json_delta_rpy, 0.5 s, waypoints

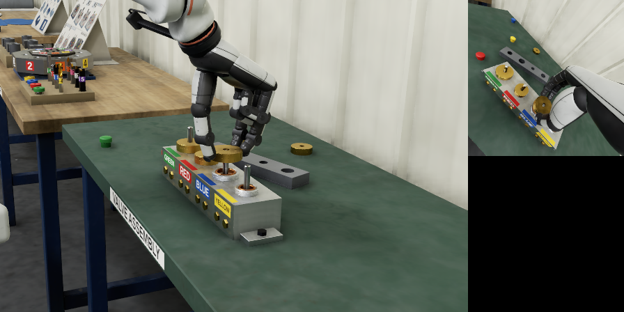R 372 -511 964, -1 1 -100, 100 -8 -1, 48, tips 22 31 176, 34 100 178, 9 100 178, -14 60 80, -31 60 72. Base. Camera -371 -1202 1275, 71 64 -31, 68 -73 3

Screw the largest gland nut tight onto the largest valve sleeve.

{"arm": {"position": {"x": -0.3, "y": -0.2, "z": -13.0}, "grip": 0.24, "thumb": {"thumb_x": 0.0, "thumb_y": 15.0, "thumb_z": -3.0}, "index": {"index_x": -1.1, "index_y": -8.6, "index_z": -1.6}, "middle": {"middle_x": -0.1, "middle_y": -7.5, "middle_z": -2.1}, "ring": {"ring_x": -0.3, "ring_y": 0.4, "ring_z": -0.2}, "little": {"little_x": 0.6, "little_y": 0.0, "little_z": -0.2}}, "base": {"forward": -0.1, "left": 0.1, "turn_left": 0.0}}
